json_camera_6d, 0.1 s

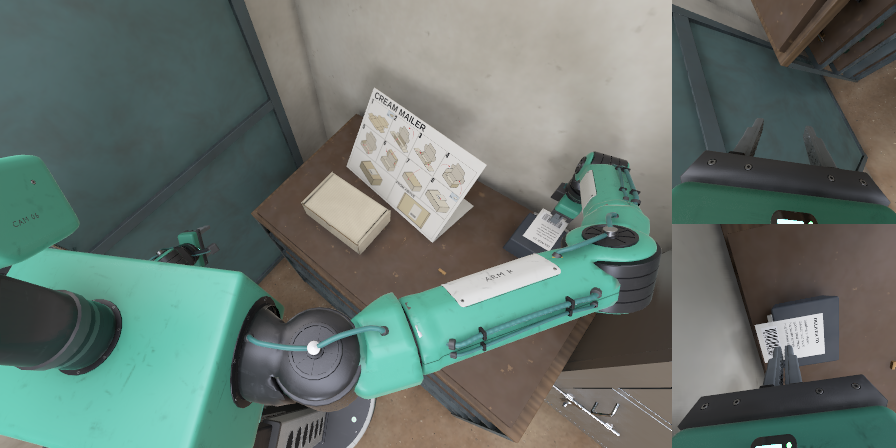R 599 -18 883, 14 46 88, -67 70 -26, 4. L -412 46 1051, 9 -31 95, 12 95 30, 59. Base. Camera 1004, -14 -45 -88
{"right": {"position": [0.599, -0.018, 0.883], "rotation": [0.732, 0.551, -0.400, -0.667, 0.698, -0.261], "gripper": 0.004}, "left": {"position": [-0.412, 0.046, 1.051], "rotation": [0.989, -0.085, -0.120, 0.117, 0.947, 0.298], "gripper": 0.059}, "base": [0.000, 0.000, 0.000]}

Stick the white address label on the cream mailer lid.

{"right": {"position": [0.600, -0.019, 0.884], "rotation": [0.733, 0.551, -0.400, -0.667, 0.698, -0.261], "gripper": 0.000}, "left": {"position": [-0.412, 0.046, 1.051], "rotation": [0.989, -0.085, -0.121, 0.118, 0.947, 0.298], "gripper": 0.059}, "base": [0.000, 0.000, 0.000]}
